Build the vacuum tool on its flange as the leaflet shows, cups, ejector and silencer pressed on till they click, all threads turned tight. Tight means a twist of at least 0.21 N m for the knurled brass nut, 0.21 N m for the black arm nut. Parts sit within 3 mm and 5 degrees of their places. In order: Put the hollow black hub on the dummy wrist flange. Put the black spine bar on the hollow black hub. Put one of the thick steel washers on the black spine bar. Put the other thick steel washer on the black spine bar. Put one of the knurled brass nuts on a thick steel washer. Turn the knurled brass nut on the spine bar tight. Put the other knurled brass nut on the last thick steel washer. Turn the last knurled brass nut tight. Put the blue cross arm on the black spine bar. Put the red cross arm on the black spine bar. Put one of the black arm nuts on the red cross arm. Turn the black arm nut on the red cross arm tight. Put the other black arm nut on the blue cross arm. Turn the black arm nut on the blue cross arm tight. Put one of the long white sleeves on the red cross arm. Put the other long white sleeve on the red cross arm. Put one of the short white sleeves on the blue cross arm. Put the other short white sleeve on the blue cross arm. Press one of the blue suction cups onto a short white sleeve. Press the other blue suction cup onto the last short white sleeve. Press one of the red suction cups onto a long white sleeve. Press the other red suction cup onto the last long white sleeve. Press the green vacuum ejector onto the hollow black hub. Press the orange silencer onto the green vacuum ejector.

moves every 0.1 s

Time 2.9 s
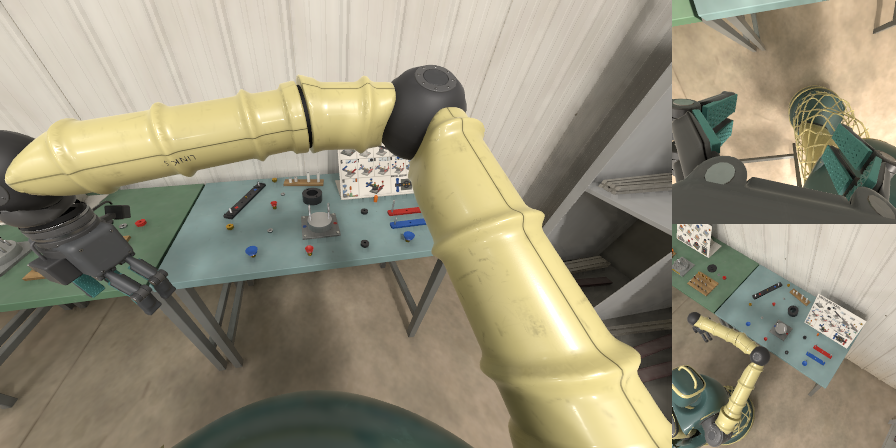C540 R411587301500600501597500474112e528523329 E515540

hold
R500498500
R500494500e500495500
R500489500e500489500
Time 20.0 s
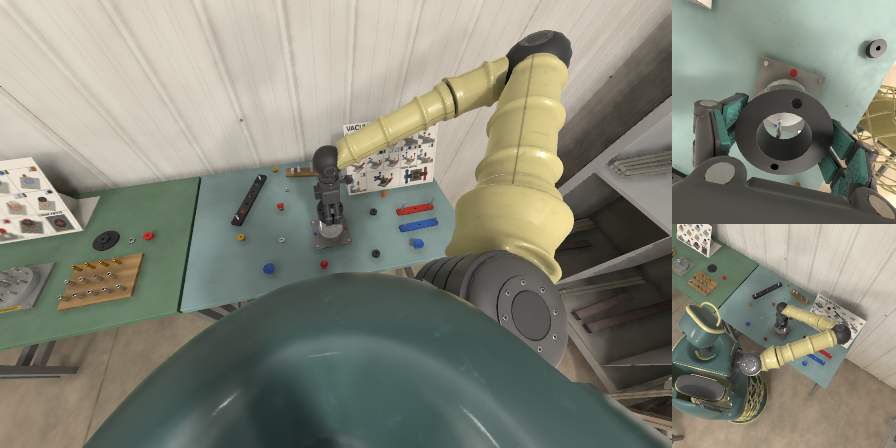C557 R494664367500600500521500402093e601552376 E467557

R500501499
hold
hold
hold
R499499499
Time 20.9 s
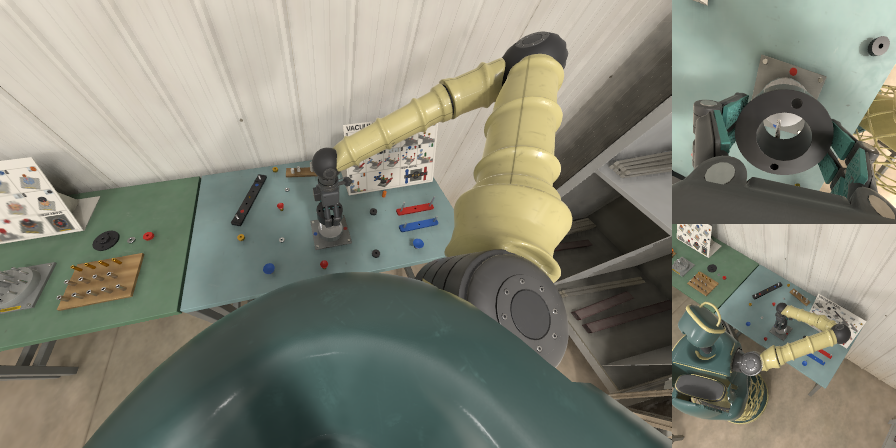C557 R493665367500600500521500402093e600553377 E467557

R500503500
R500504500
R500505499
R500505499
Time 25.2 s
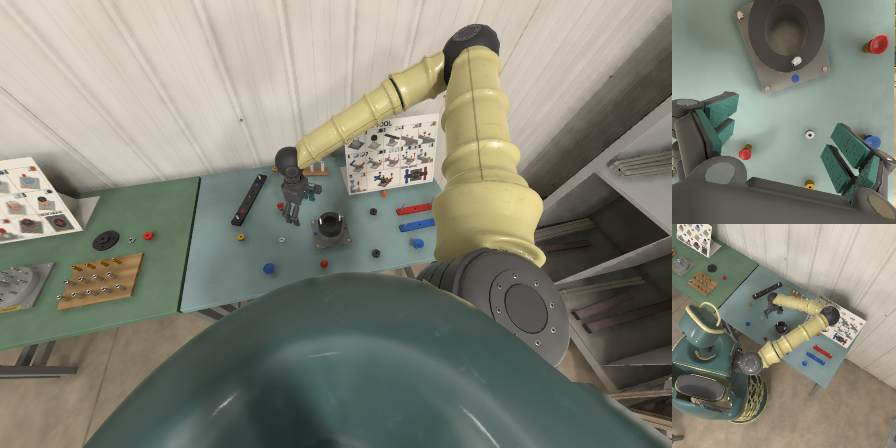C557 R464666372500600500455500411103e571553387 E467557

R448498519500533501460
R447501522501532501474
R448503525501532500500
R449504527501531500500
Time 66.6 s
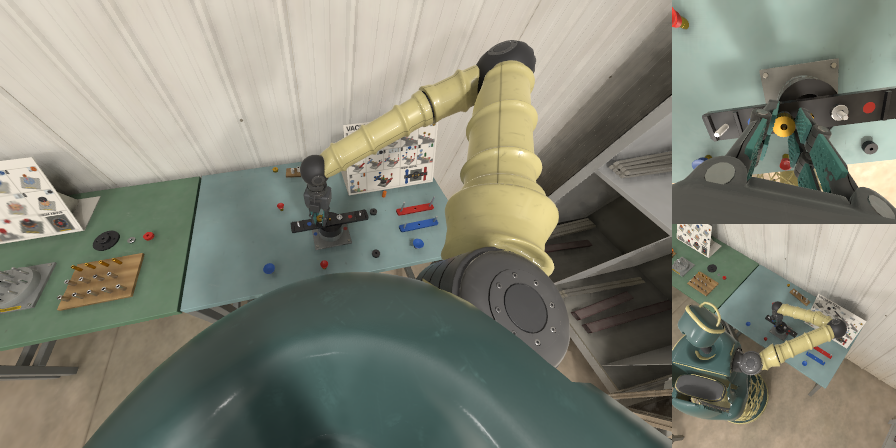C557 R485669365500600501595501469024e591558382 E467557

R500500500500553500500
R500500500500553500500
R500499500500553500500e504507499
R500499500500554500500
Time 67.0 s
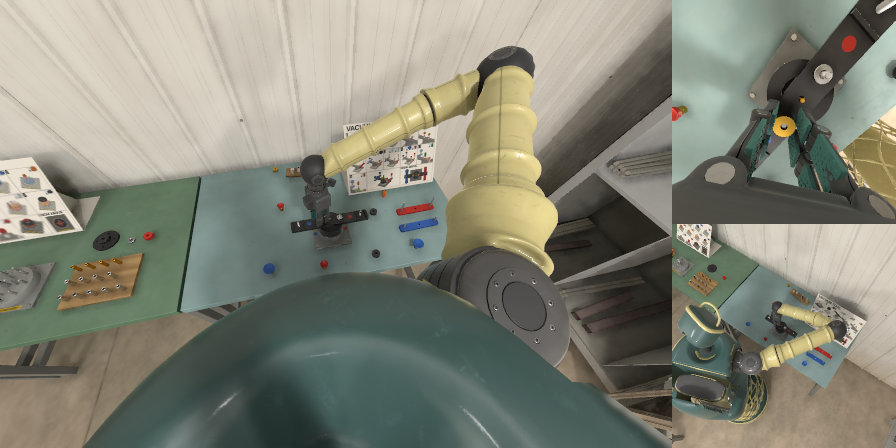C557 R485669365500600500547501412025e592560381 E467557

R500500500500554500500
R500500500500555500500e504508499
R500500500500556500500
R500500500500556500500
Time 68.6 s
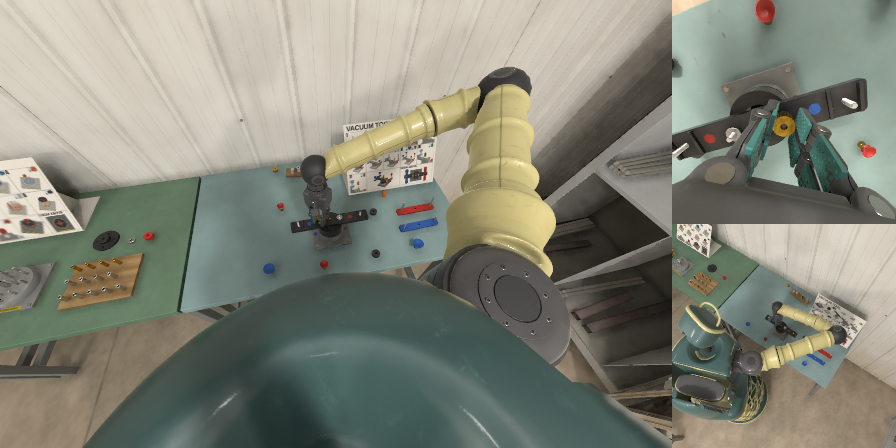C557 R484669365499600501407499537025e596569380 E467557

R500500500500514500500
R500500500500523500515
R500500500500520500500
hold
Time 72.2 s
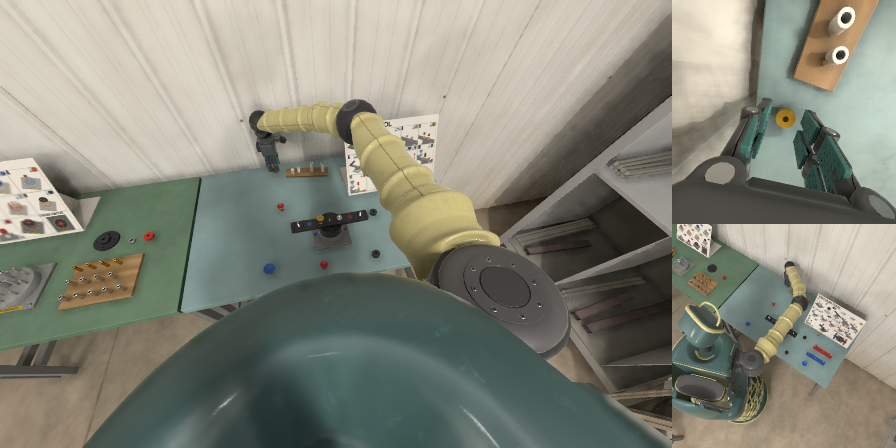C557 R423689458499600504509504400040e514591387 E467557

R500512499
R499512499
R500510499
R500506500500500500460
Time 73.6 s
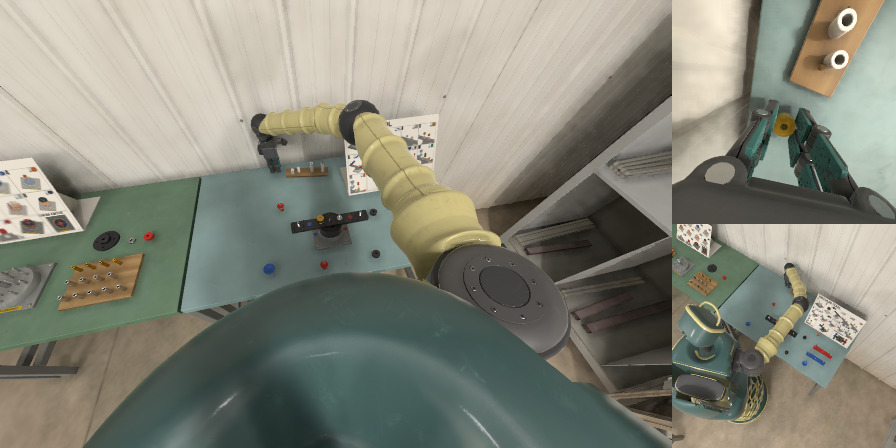C557 R425689455500600504516505401025e518590388 E467557

R526468471499476499500e550476511
R531470465498471499500
R534473462498468499500
R535475461498467498500
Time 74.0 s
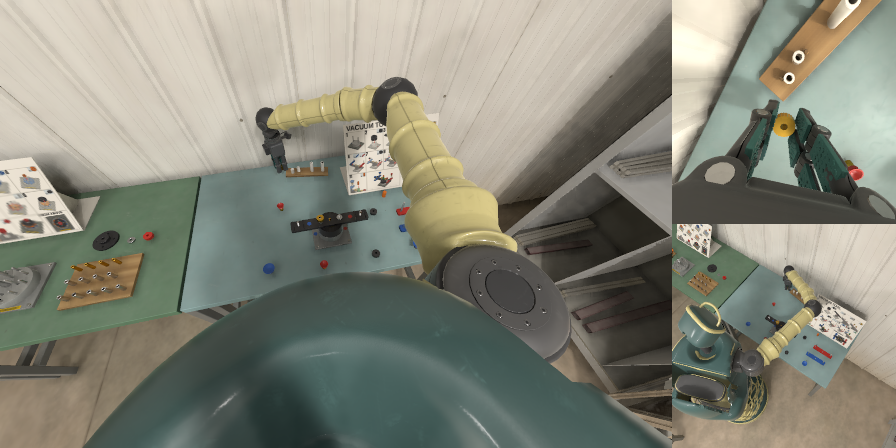C557 R438676441499600505554505416024e541578391 E467557

R536478459498466498500
R536479459498465498500
R537481459498465498500
R536483459498466499500
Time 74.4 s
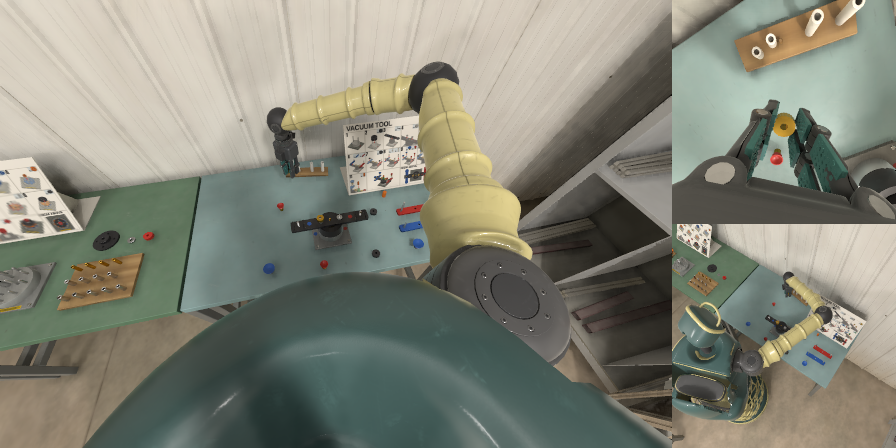C557 R453667424499600504588503453024e562570390 E467557

R537484458498465499500e546493491
R537485459499465498500
R537486459499465498500
R536487458498465499500
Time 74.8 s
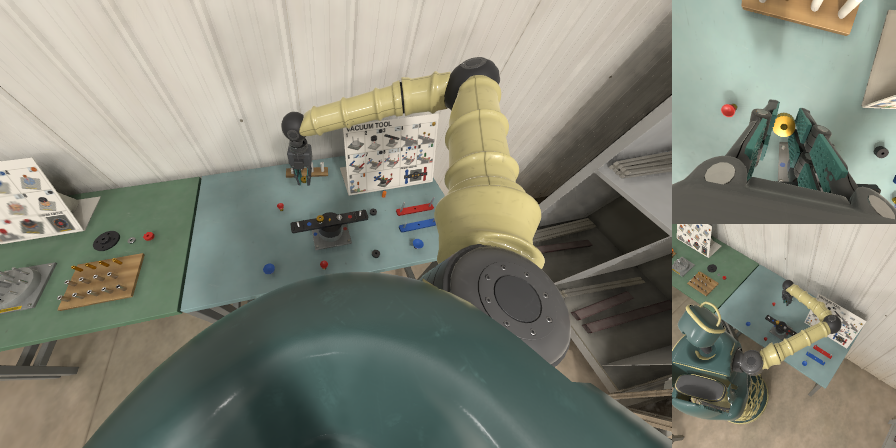C557 R469661406499600503600501503024e582567385 E467557

R537489458498464499500e541496485
R538490458499464499500e541499483
R537493458499465499500e540501482
R537495457499464499500e541502480
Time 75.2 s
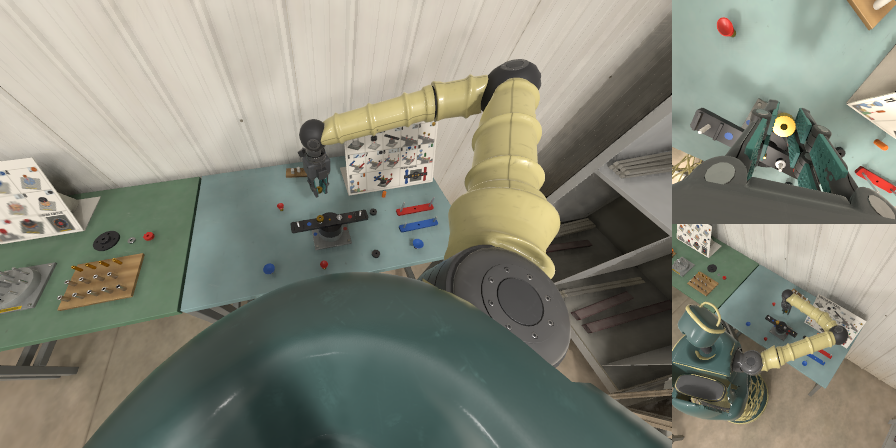C557 R485657389499600502585500552024e600566378 E467557

R536498459499465499500e537502480
R534503462498468498500e535505481
R528508468499473499500
R521513476499479499500
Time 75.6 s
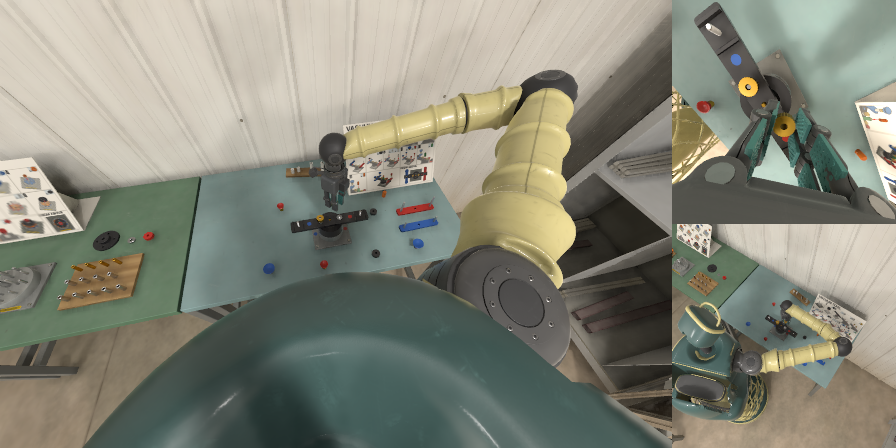C557 R498658374499600501556500583024e615568370 E467557

R513513486499488499500
R505511494499495499500
R501506498500498500500
R500502499
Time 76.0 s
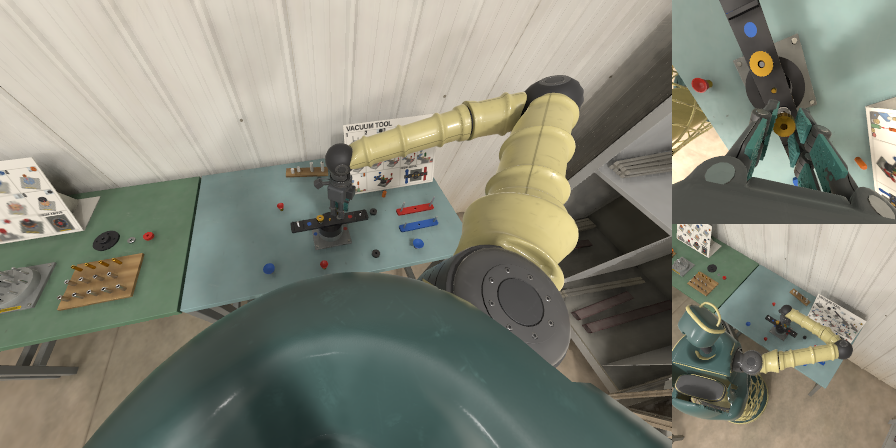C557 R503663369500600500542500591024e617569368 E467557

hold
hold
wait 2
R499500499
hold
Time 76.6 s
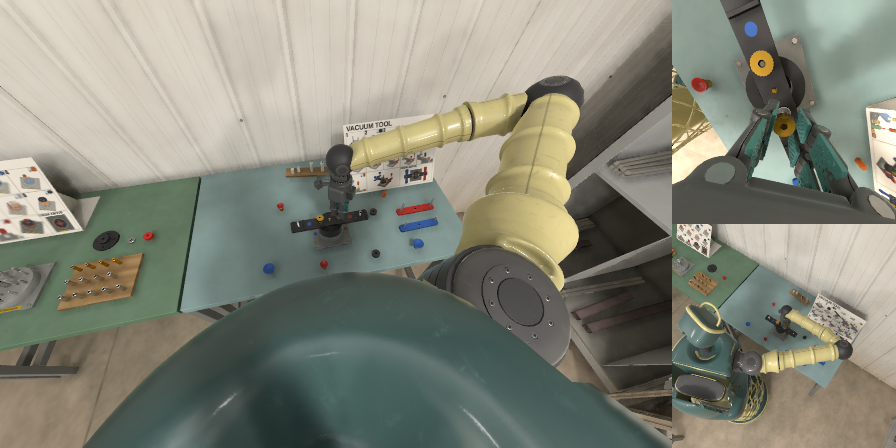C557 R502663369499600501542500591024e617569368 E467557

hold
hold
R499502499
R499504499
R499505500
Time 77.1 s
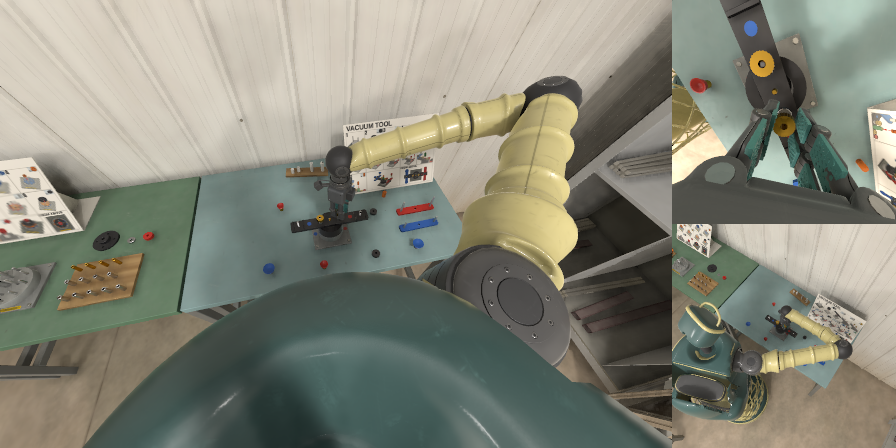C557 R502664369499600501542500591024e617569368 E467557

R499505500
R500505499
R500504499
R500503500
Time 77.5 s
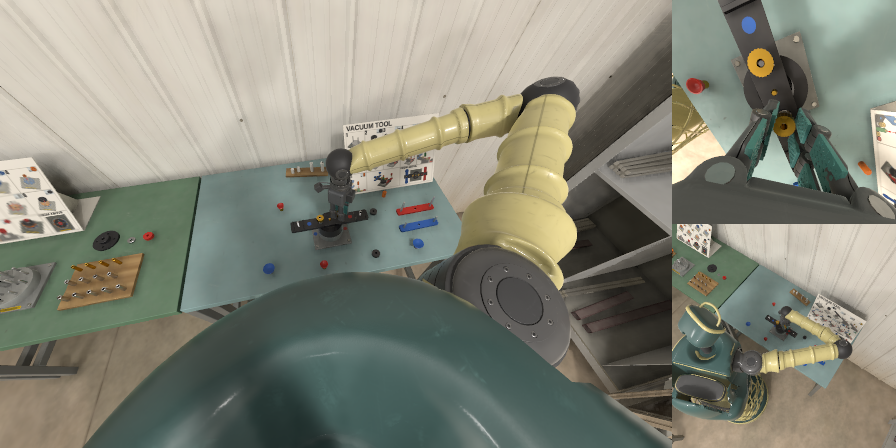C557 R502667369499600501542500591024e616570369 E467557

hold
hold
hold
R499502499
R499504500500504500500
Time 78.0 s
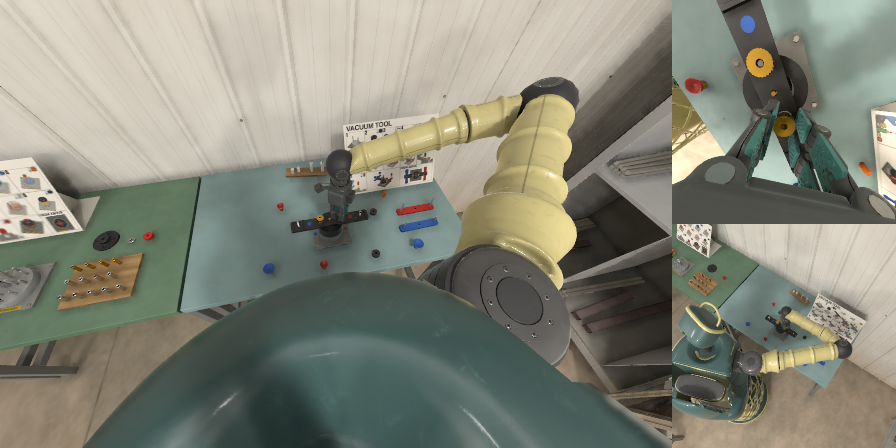C557 R502667369499600501542500591024e616570369 E467557

R499504500500522500500
R499502500500541500500e500505500
R499502500500550500500
R499502500500552500500
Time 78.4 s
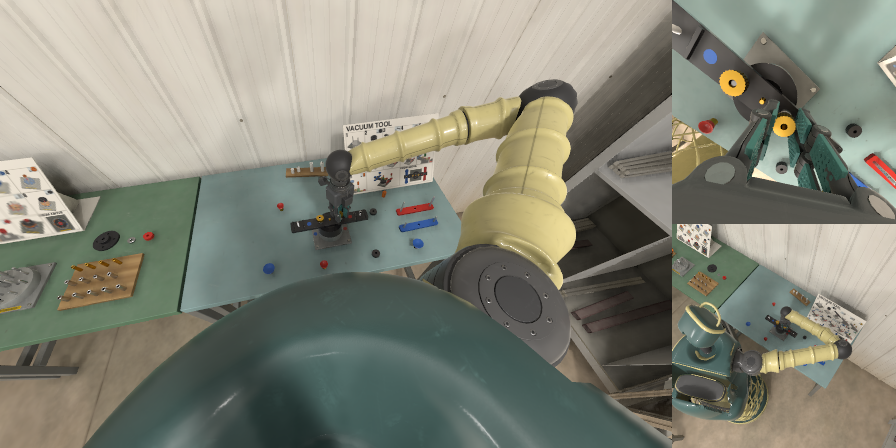C557 R502668369499600501585500552025e616571369 E467557

R499502500500553500500
R499502499500553500500e502506500
R499502499500548500500
R499499499500529500500
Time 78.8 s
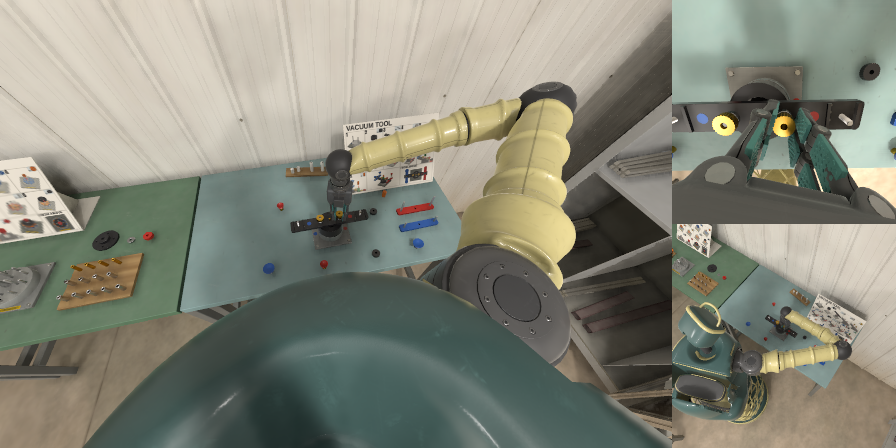C557 R502667369499600501599501484024e616572369 E467557

R499497500
R499496500500502500500
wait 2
R499496499500500500510
R499496499500500500507
hold
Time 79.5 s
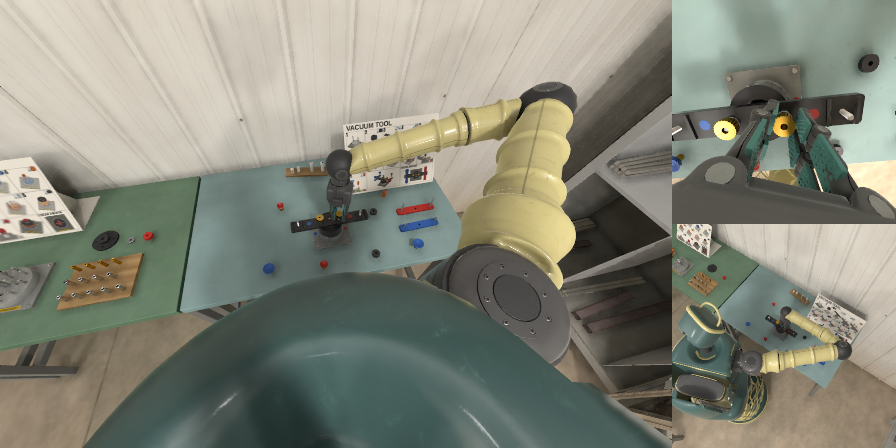C557 R502667368499600501598501481024e617572368 E467557

hold
hold
hold
hold
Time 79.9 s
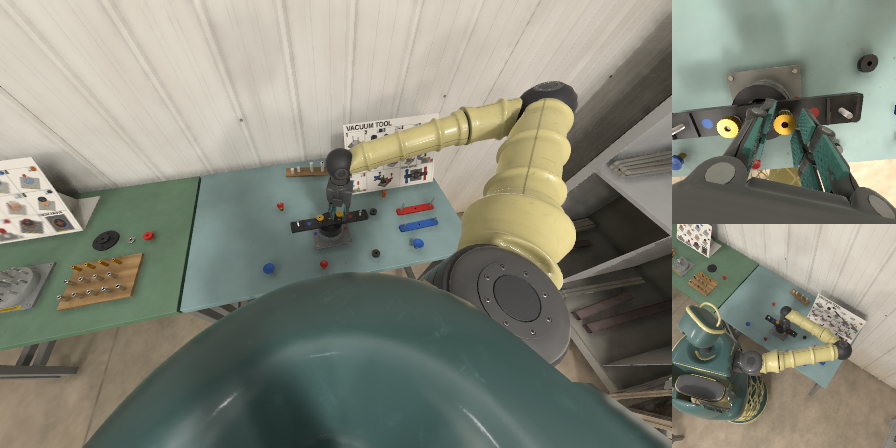C557 R502666369499600501598501481032e617572368 E467557

hold
R501502500
R503505500
R506506501
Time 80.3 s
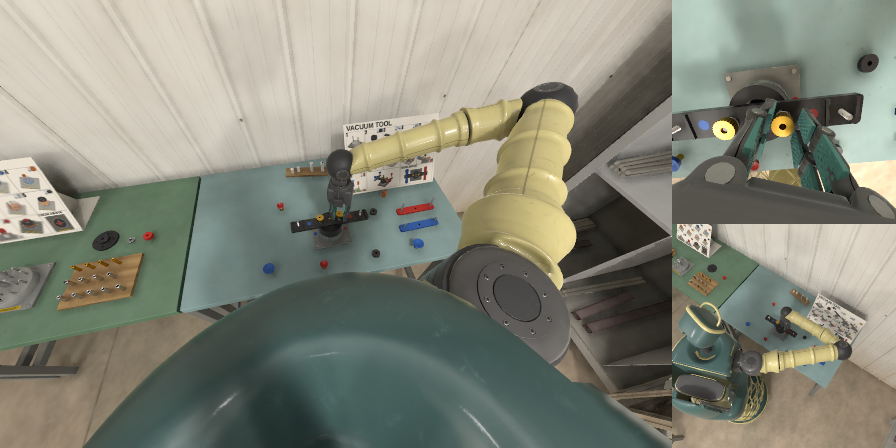C557 R503668369499600500598501481032e617572368 E467557

R507504512
R505502522
R499502519
R491501503
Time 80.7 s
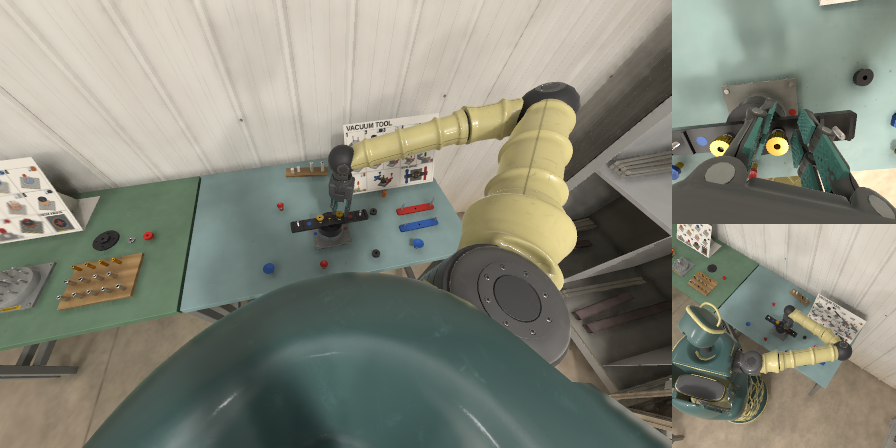C557 R503669375499600500598501480032e617572368 E467557

R486500474
R488499454
R496498464
R506498489
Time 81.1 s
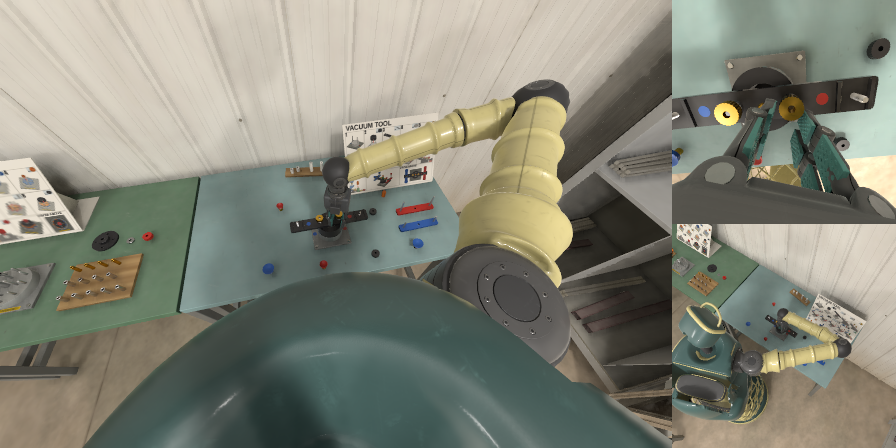C557 R501668362500600501598501481032e614572370 E467557

R512499524e518503489
R512501545e512502492
R503501536
R492501509
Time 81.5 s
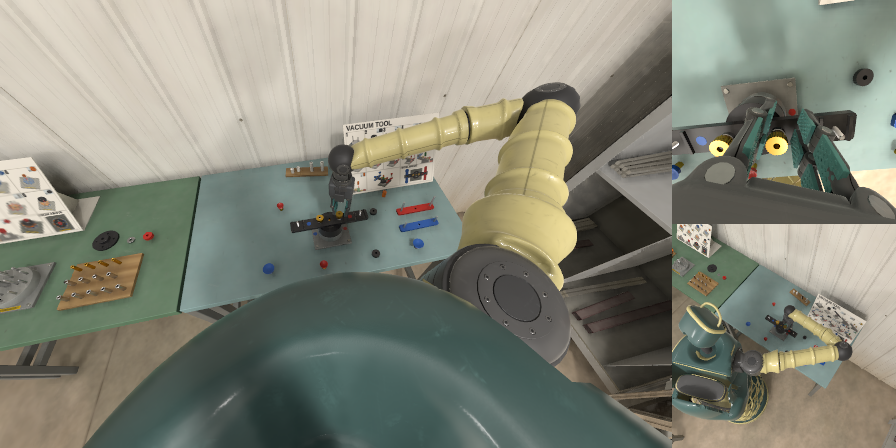C557 R503669375499600500598501481032e617572367 E467557

R486499474
R488498453
R495498463
R505499489
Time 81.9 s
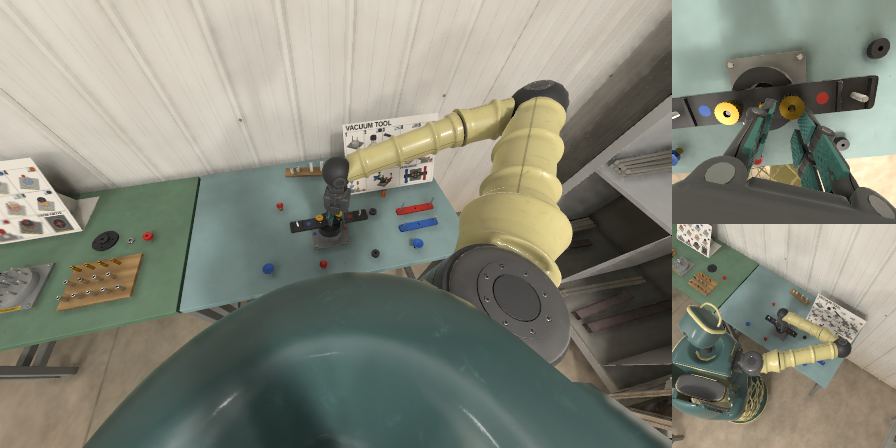C557 R501668362500600501598500481032e614572371 E467557

R512500525
R513501545e513501492
R503501536
R492500509
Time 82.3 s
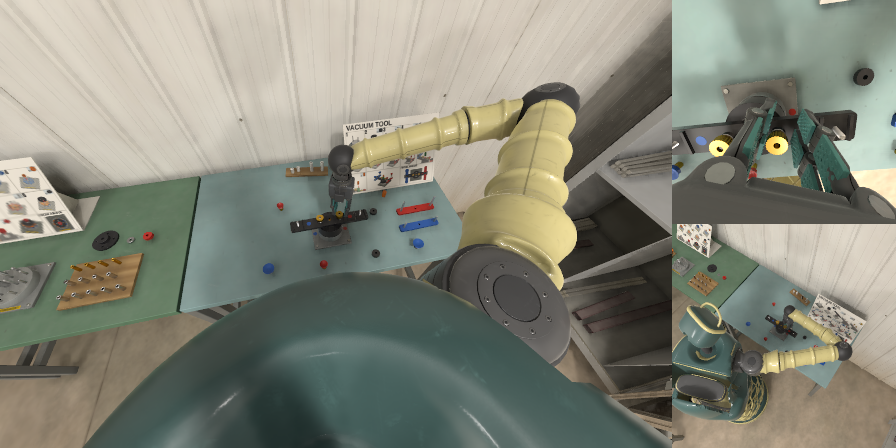C557 R503669375499600500598501481032e617572367 E467557

R486499474
R488498453
R496498463
R505499490
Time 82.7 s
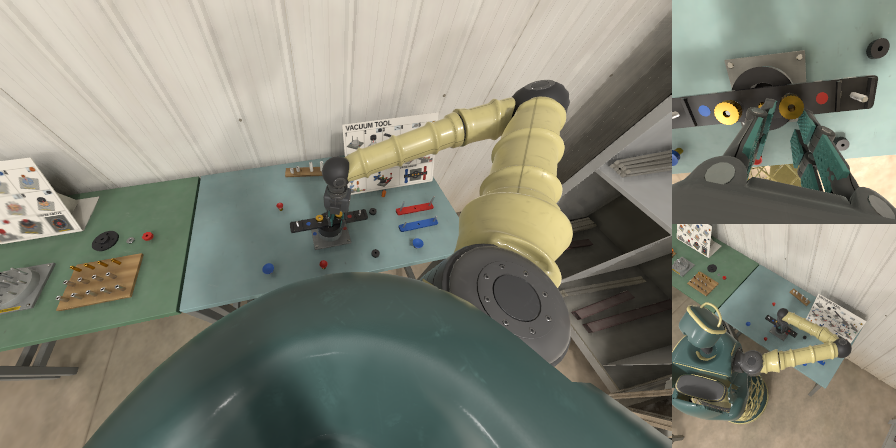C557 R501668362500600501598500481032e614572370 E467557

R512500525
R512501545e513500492
R503501536e501500500
R492500510e492500507
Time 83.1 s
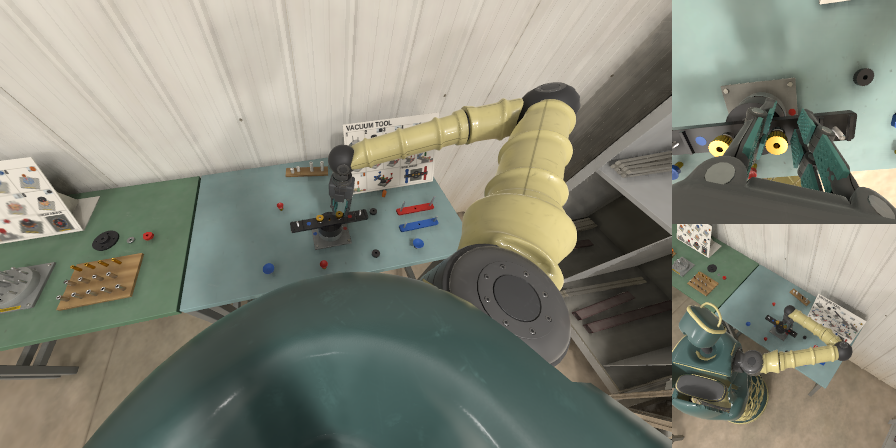C557 R503669375499600500598501481032e617572367 E467557

R486499474e488500508
R488498453e491502506
R495498463e500504500
R505499489
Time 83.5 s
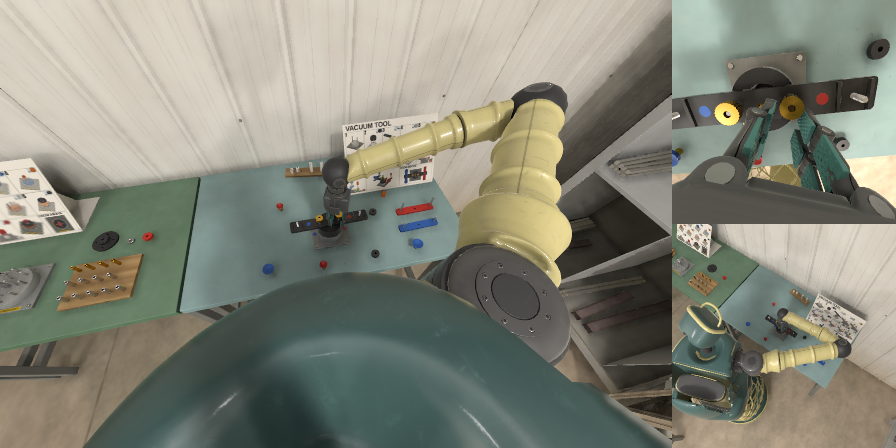C557 R500669362500600501598501481032e613573370 E467557

R512500524
R512500545
R503501536
R492501510
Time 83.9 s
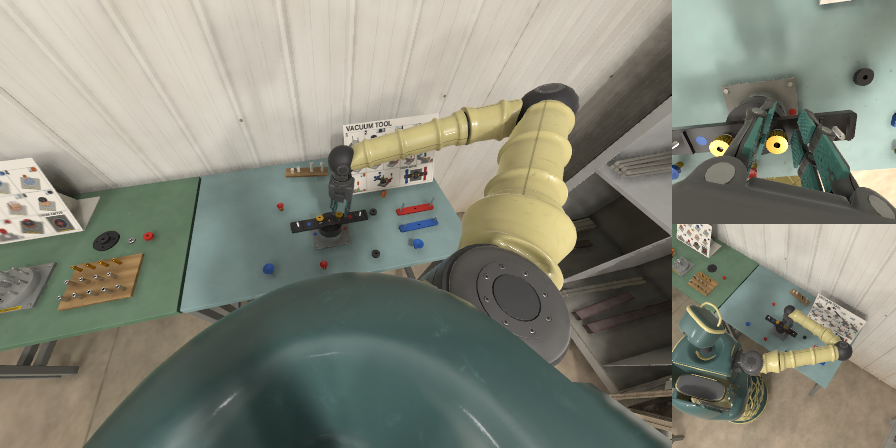C557 R503669375499600500598501481032e617572367 E467557

R486499474
R488498453
R495498463
R505498486
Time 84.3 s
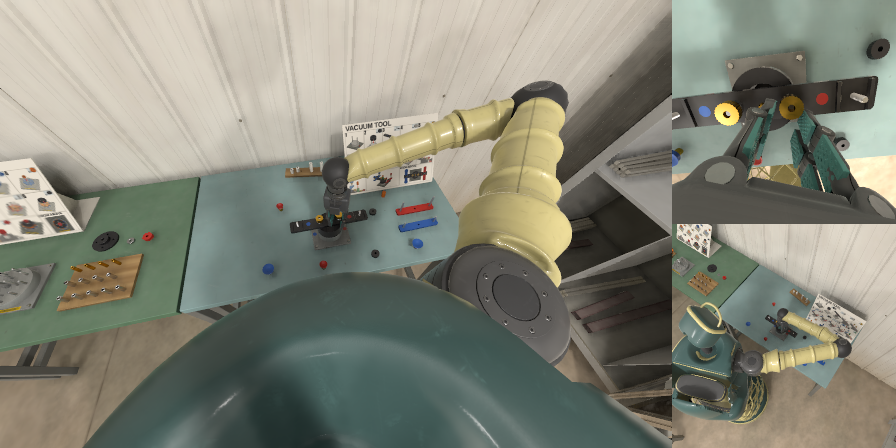C557 R501669362500600501598501481032e613572370 E467557

R509500510
R509501522
R503501519e503502499
R498501508500496499500
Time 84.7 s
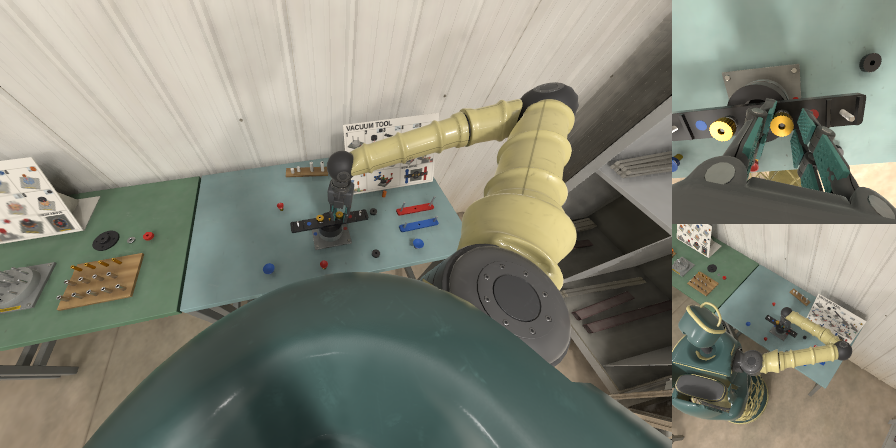C557 R503669368499600500598501481032e617572368 E467557

R497499501500477499500
R497498499501459500500
R498499499501467500500
R499500500500486500500
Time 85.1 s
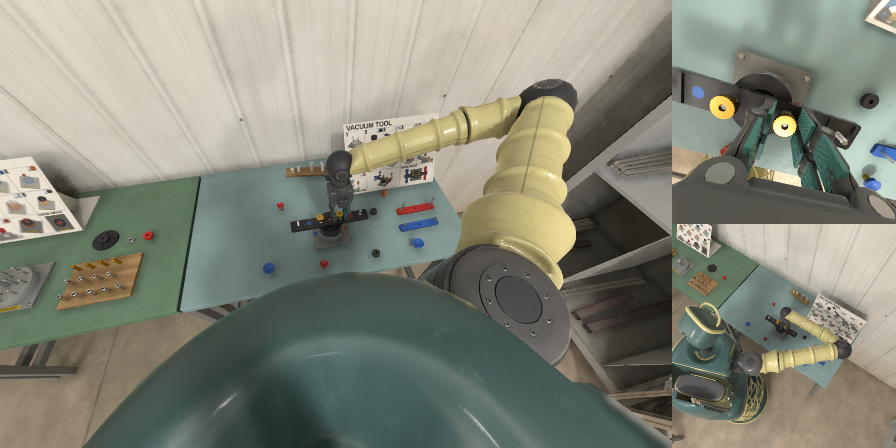C557 R502668369499600501597501524032e616571369 E467557

hold
hold
hold
R500500499
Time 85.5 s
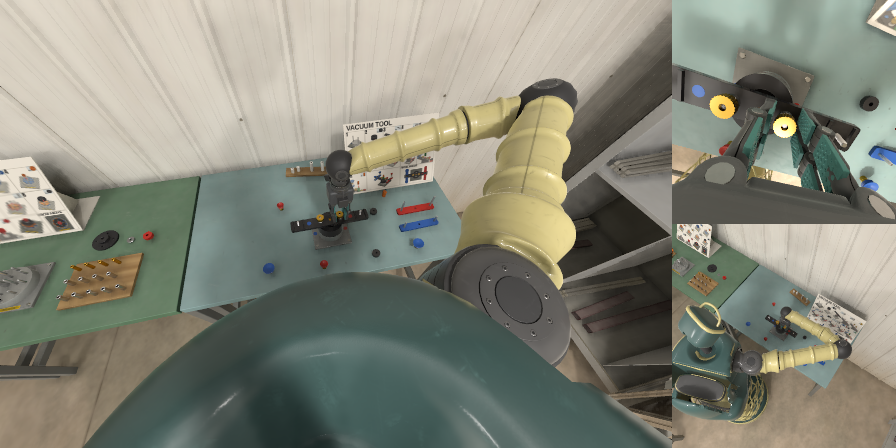C557 R502668369499600500597501525032e616571369 E467557

hold
R501500499
hold
hold
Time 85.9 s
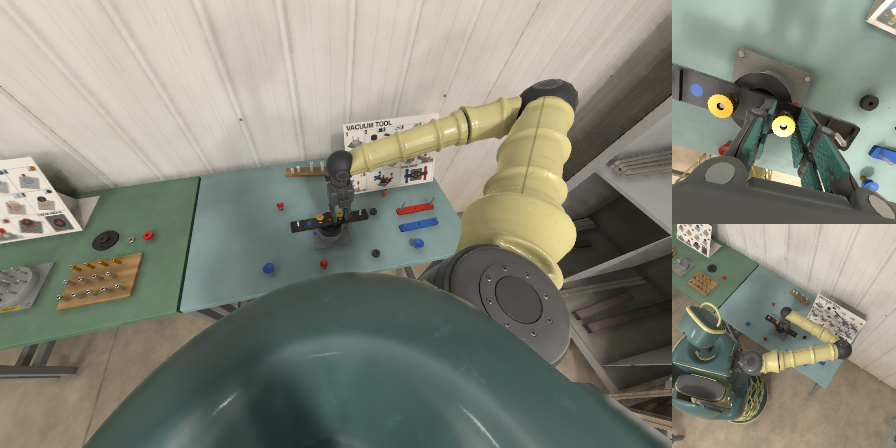C557 R503668369499600500597501525032e616571369 E467557

R499500499500500500468
hold
R500500500
hold
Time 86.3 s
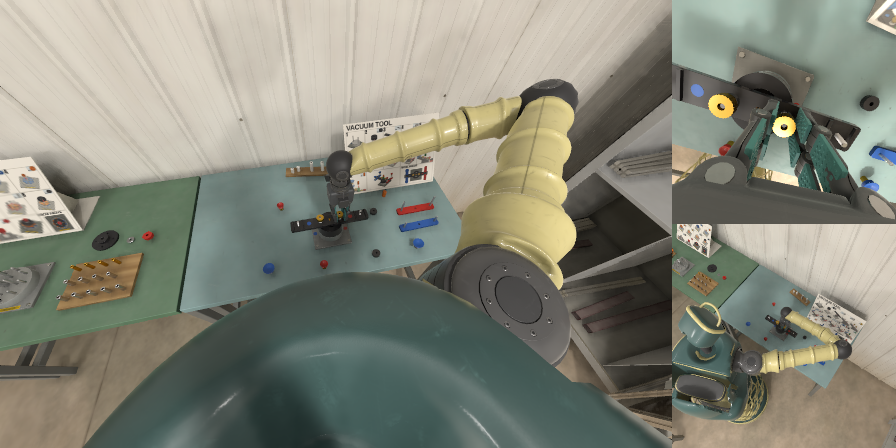C557 R502668369499600500597501525025e616571369 E467557

R500500499500501499500
R500499499500517499500
R500499499500538500500e502505499
R500499499500549500500
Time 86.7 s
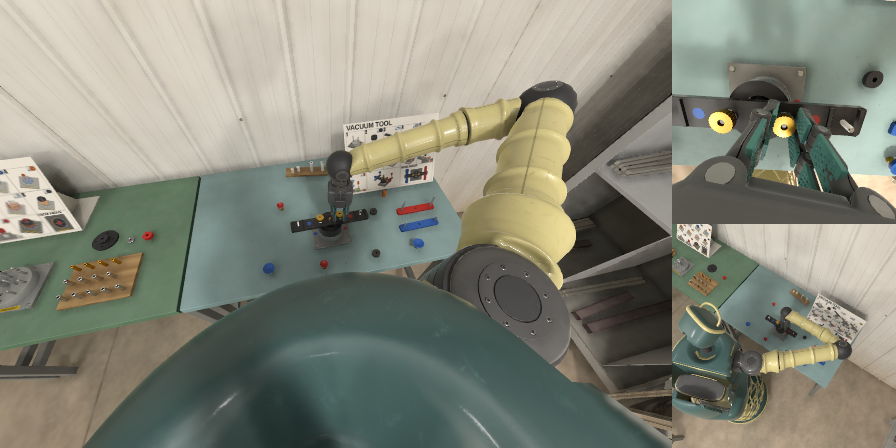C557 R502668369499600500599501488025e617572368 E467557

R500499499500552500500
R500499499500552500500
R500499499500552500500
R500499499500552500500
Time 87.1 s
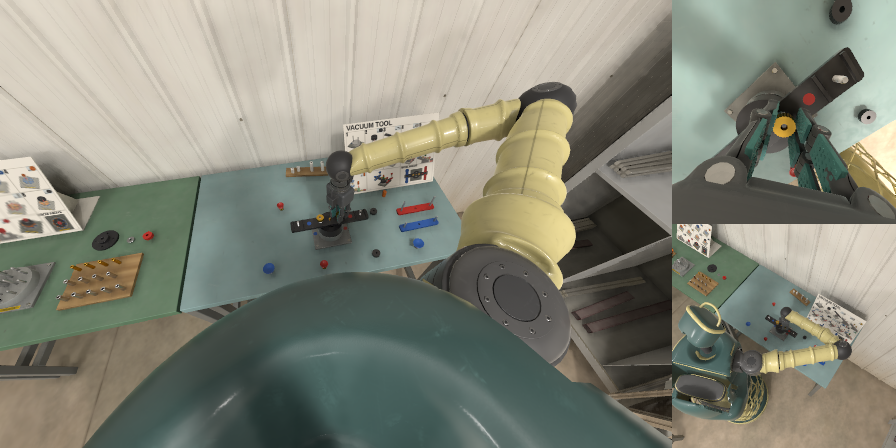C557 R502668369499600501563501422025e617572368 E467557

R500499499500552500500
R500499499500552500500
R500499499500552500500
R500499499500551500500
